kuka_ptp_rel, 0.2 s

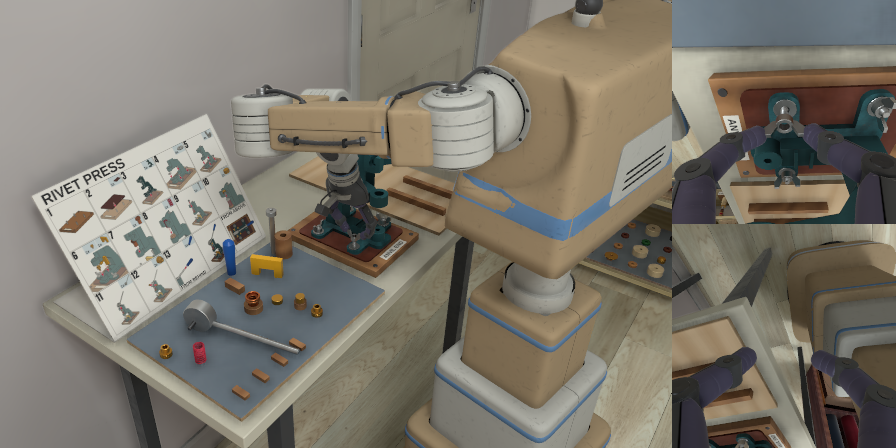R joints 93 63 -119 135 -56 -14 -15, 248 -280 98, 3 24 -97, -99 17 1, 45, tips 0 -31 146, 0 30 146. L joints 81 27 -101 103 -62 -11 -7, 358 126 74, 4 -25 -97, 98 18 0, 29, tips 0 23 145, 0 -22 146. Torso joints 560. Base. Camera -436 931 853, 60 -57 -56, -69 -72 0

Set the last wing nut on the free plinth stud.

R: GRIP(44.7)
L: PTP_REL {A1 0.10, A2 -1.67, A3 -0.42, A4 -1.24, A5 -1.05, A6 -0.04, A7 0.59}
L: GRIP(14.2)
